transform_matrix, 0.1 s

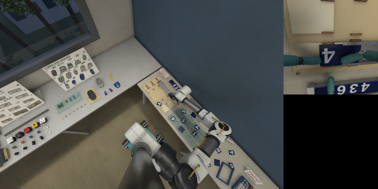R 566 71 -11, 13 15 -98, 62 76 19, 45, tips 0 -29 167, 25 15 167, -25 15 167. Base. Camera 21 34 1143, 26 25 -93, 69 -72 0
matrix: -0.771 0.625 0.126 0.566 0.637 0.756 0.148 0.071 -0.003 0.194 -0.981 -0.011; gripper: 0.045; thumb: 0.000 -0.029 0.167; index: 0.025 0.015 0.167; middle: -0.025 0.015 0.167
base: 0.000 0.000 0.000

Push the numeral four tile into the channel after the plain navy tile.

matrix: -0.771 0.624 0.126 0.564 0.637 0.756 0.148 0.055 -0.003 0.194 -0.981 -0.011; middle: -0.025 0.014 0.167
